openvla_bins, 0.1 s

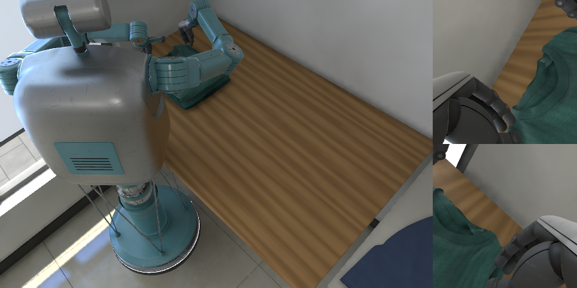R -126 -468 1560, 10 63 77, -66 -54 53, 16, tips 15 32 124, 21 62 126, 4 63 125. L -295 -377 1513, 8 65 75, 28 71 -64, 9, tips 16 -36 123, 21 -59 124, 4 -61 124. Base. Camera 1888, -6 -59 -80

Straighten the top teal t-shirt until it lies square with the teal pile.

124 129 134 129 129 130 41 128 128 128 128 128 128 128 128 128 130 130 131 128 124 124 48 128 128 128 128 128 128 128 128 128 128 128 128
